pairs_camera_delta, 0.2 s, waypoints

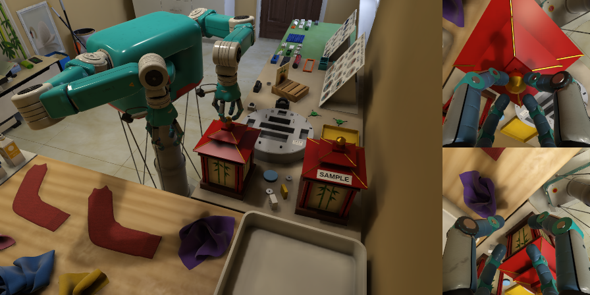R -157 -20 836, 3 75 66, 35 -62 70, 42, tips 0 -28 123, 28 0 123, 0 27 123, -27 0 123. L 22 -106 969, 3 75 66, -90 -27 35, 28, tips 0 21 122, 21 0 122, 0 -21 123, -20 0 122. Base. Camera 872, -2 -75 -66

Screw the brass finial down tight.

R: position x=+0 y=+0 z=+0 grip=+1 thumb thumb_x=+0 thumb_y=+1 thumb_z=-1 index index_x=+0 index_y=+0 index_z=+0 middle middle_x=+0 middle_y=+0 middle_z=+0 ring ring_x=+0 ring_y=+0 ring_z=+0 | L: position x=+6 y=-33 z=-8 rotation rx=-0.4 ry=-4.4 rz=-3.9 grip=+13 thumb thumb_x=+0 thumb_y=+6 thumb_z=+0 index index_x=+6 index_y=+0 index_z=+1 middle middle_x=+0 middle_y=-7 middle_z=+0 ring ring_x=-6 ring_y=+0 ring_z=+0 | base forward=+0 left=+0 turn_left=+0.0
